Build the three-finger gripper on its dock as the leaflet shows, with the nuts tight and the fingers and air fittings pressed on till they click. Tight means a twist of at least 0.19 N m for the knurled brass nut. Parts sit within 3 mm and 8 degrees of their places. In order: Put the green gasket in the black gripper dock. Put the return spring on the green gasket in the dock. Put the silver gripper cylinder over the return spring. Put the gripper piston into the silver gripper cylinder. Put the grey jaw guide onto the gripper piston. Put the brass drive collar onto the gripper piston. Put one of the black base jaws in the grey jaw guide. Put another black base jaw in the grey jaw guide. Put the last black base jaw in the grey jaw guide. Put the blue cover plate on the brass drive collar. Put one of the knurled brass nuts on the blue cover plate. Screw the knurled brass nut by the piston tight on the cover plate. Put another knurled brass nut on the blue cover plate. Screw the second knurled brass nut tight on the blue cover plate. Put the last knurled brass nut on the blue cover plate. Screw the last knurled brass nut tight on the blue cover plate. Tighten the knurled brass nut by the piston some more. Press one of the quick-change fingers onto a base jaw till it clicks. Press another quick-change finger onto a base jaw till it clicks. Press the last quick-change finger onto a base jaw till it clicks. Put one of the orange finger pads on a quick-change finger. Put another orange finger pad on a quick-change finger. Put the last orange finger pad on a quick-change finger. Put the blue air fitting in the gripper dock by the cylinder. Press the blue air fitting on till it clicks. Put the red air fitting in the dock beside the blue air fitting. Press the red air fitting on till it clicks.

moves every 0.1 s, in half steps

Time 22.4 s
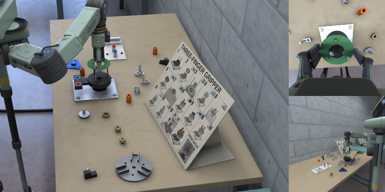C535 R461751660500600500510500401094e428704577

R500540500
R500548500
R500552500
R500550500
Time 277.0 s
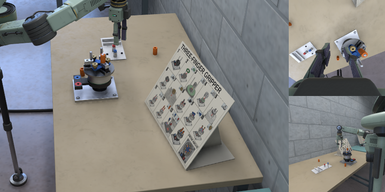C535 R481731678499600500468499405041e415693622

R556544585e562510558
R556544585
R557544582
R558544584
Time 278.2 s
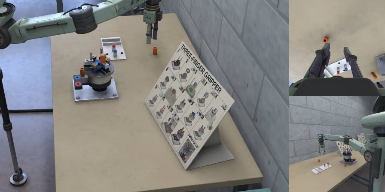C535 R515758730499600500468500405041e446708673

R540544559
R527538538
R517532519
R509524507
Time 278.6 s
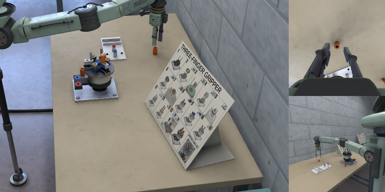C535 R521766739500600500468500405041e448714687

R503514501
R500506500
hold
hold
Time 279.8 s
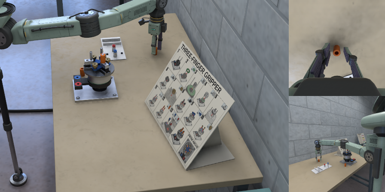C535 R521776738500600500468500405041e449718683

hold
R500500500500500500478
hold
hold
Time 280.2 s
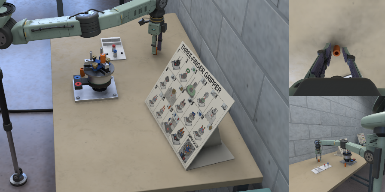C535 R521776738500600500468500405030e449718683

hold
hold
hold
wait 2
R500480500
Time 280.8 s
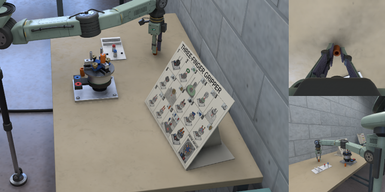C535 R521776738500600500468500405020e449718683

R498458496
R482442479
R464440457
R449440437
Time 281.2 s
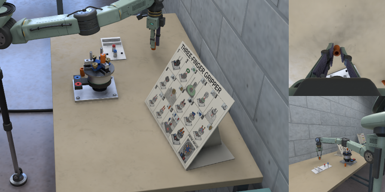C535 R517766734501600500468500405020e448713676

R440442426
R436444421
R433446420
R433446420
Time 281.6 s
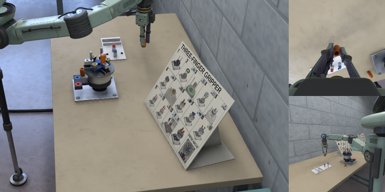C535 R505755719501600500468500405020e441704654

R436448421
R435448419
R435450419e441468423
R433450420e436468427
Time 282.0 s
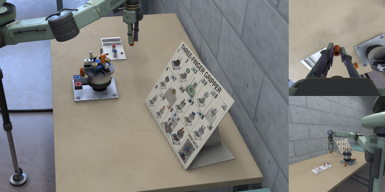C535 R491744702501600500468500405020e430698637

R433448420e434472432
R432448418e431476434
R432450418
R433452420
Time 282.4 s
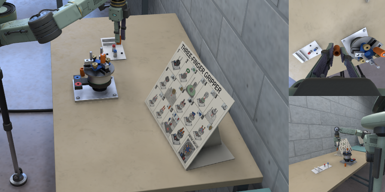C535 R478734686501600500468500405020e416693623

R435452419
R441460427
R449470437
R464486457
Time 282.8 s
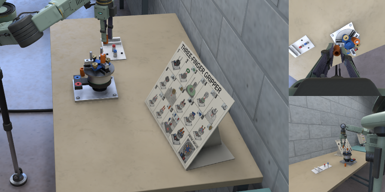C535 R466726671501600500468500405020e401691613

R477502473
R488510488
R496510495
hold
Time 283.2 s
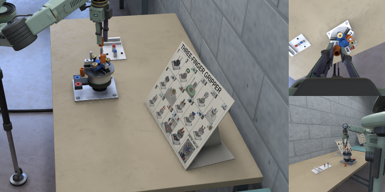C535 R463727667500600500468500405019e398693610

hold
hold
R503504501
R503508501
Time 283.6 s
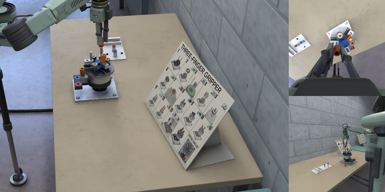C535 R463727667500600500468500405020e398693610

R503510501
R500510500
R500510500
R499510498
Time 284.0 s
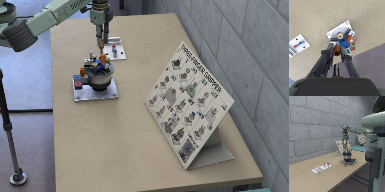C535 R463729667500600500468500405020e398694610

R500512500
R500520500
R500526500
R500530500
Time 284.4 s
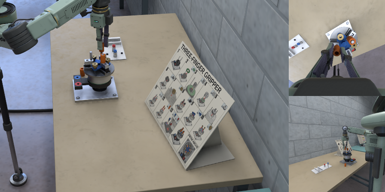C535 R463733667500600500468500405020e398696609

R500530500e496508495
R500528500
R500520500
R500512500
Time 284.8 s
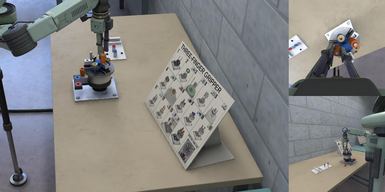C535 R463738667500600500468500405020e398697608

hold
hold
R500502500500500500507
hold
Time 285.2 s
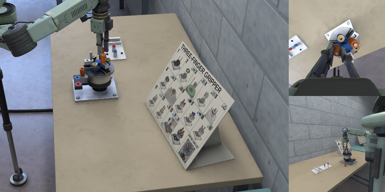C535 R463739667500600500468500405022e398698608

hold
hold
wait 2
R500488500
R500476500
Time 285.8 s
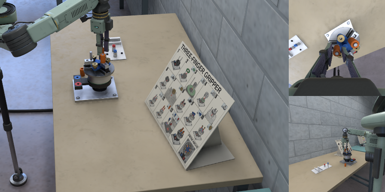C535 R463738667500600500468500405027e398697608

R500462500
R499456503
R489458509
R476468521500500500514
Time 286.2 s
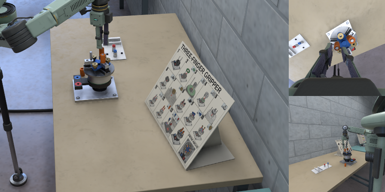C535 R462730668500600500468500405027e398694610

R456494539
R440518554
R429534563
R425540564e491492499
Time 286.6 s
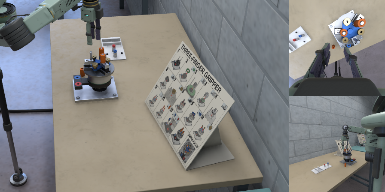C535 R451732678501600500468500405041e396692610

R434558559
R446578547501500502500
R469596529
R484602513
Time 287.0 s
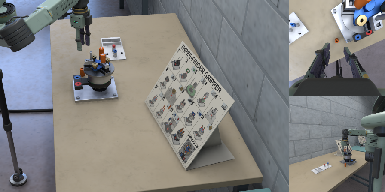C535 R440747687501600499468499405041e397694609

R493596505e511534489
R498582501e508528492
R500560500
R500544500
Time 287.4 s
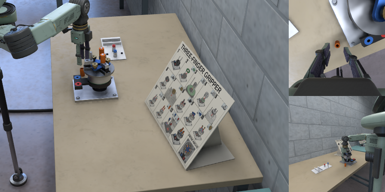C535 R439764688500600499468499405041e399700608

R500524500
R500514500
hold
hold
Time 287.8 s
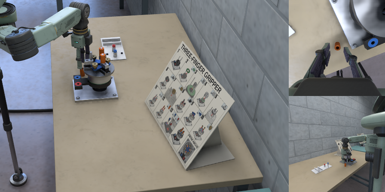C535 R440767688500600500468500405041e399702607

hold
hold
R499524498
R498546496
R497546497
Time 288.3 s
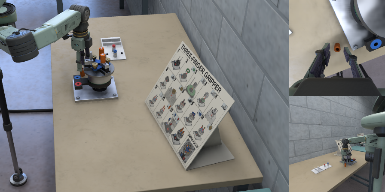C535 R439772688500600500468500405041e400704607

R497530499
R500514500
R500508500
hold
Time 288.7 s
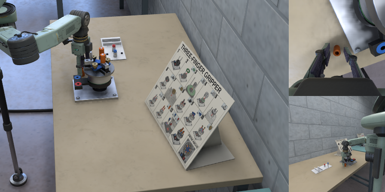C535 R439776687500600500468500405041e400706606

hold
hold
R500500500500500500478
hold
hold
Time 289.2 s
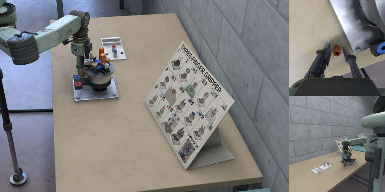C535 R439776688500600500468500405034e400706606

hold
hold
hold
R502500499500500500497
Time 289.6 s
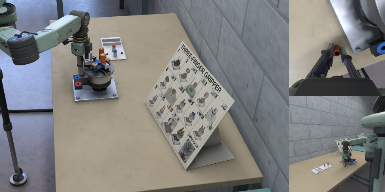C535 R439776688500600500468500405020e400706606

hold
R500500500500500500496
R498500501500500500509
R500500500500500500490
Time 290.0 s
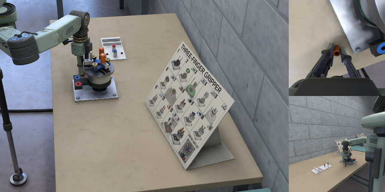C535 R439776688500600500468500405019e400706606

hold
R500500500500500500509
R500500500500500500490
R500500500500500500490
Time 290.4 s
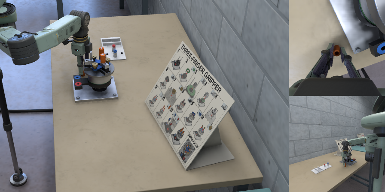C535 R439776687500600500468500405019e400706606

R500500500500500500509
R500500500500500500490
hold
R500500500500500500522
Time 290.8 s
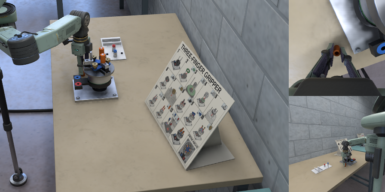C535 R439776687500600500468500405018e400706606

hold
hold
hold
hold
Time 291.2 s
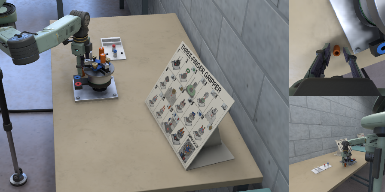C535 R439776687500600500468500405041e400706606

hold
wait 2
R500492500
R500482500
R500474500
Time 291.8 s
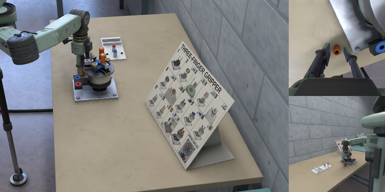C535 R439775687500600500468500405041e400705606

R500474500500498500500
R500480500500490500500
R500488500500482500500
R500490500501472502500
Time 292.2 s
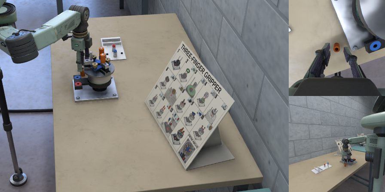C535 R439770687500600500474500403041e399704606

R500490500501466502500
R500488500500462500500
R500488500500462500500
R500488500500466500500
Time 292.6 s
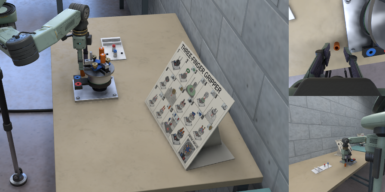C535 R439768687500600500499500400041e400706606

R500490500500470500500
R500494500500476500500
R500496500500484500500
R500498500500490500500
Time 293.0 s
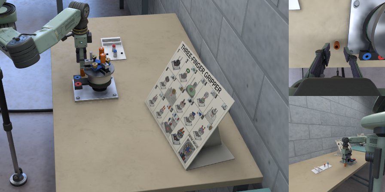C535 R439767687500600500517500401041e400708606

R500500500
R500502500500498500500
hold
hold
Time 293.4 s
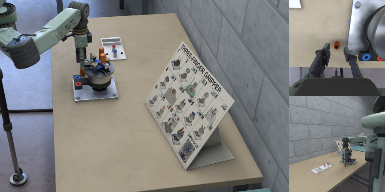C535 R439767687500600500519500402041e400708606

hold
R501528502
R503552501
R501550502
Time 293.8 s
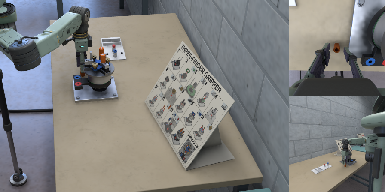C535 R439773688500600500519500402041e401711605

R501530502
R500514500
R500508500
R500504500
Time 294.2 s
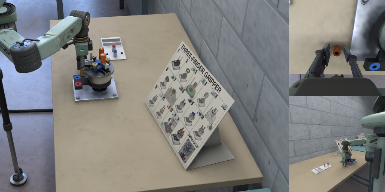C535 R439776688500600500519500402041e402713605

hold
hold
R500500500500500500478
hold
hold
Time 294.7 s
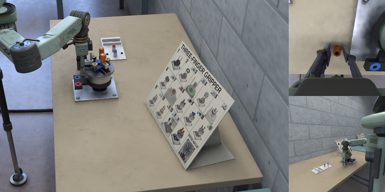C535 R439776688500600500519500402033e402713605

hold
hold
hold
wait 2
R500482500
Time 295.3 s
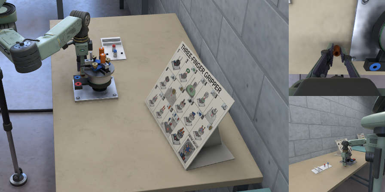C535 R439776688500600500519500402020e402713605

R500460500
R500434500
R500420500e490456507
R502408499
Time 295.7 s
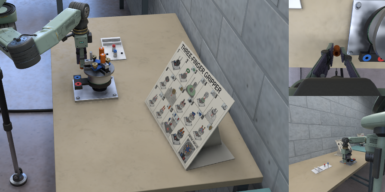C535 R439765688500600500519500402020e401707606

R501400497
R501398497
R502398495
R507396486498500501500
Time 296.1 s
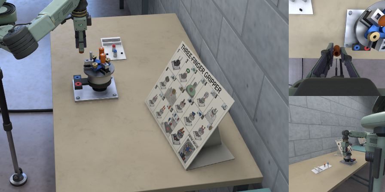C535 R440744687500600501519500402020e398698608

R513404475e486464508
R523426453e480482498
R533446429e476500489
R541462413e475512482
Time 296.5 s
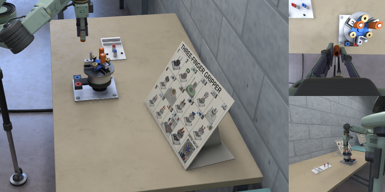C535 R444728678500600500519500402020e395695608

R542472410e478514483
R539482418e484514487
R533492429e487512490
R522506456e482496494
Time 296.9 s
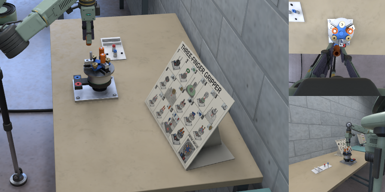C535 R452723662500600501519501402020e391698605

R512518477e477484497
R503520492e482486499
R501514497e490496498
hold
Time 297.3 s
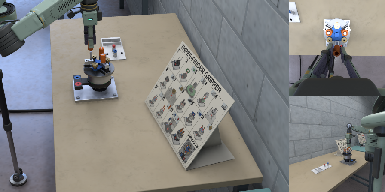C535 R453726659500600500519500402020e388696605

hold
R500500500
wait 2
R500504500
R500508500
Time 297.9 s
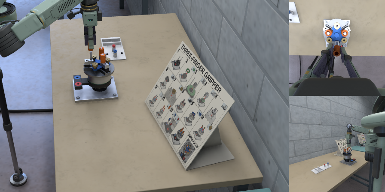C535 R453727659500600500519500402020e388696604

R500510500
R500510500
R500510500
R500510500
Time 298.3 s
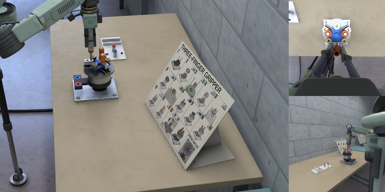C535 R453729659500600500519500402020e388697604

R500512500
R500518500
R500526500
R500530500
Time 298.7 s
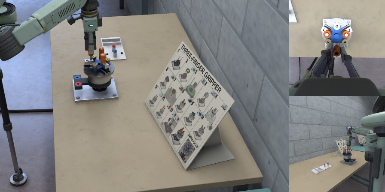C535 R453734659500600500519500402020e388699603

R500530500
R498528501
R500520500
R500512500
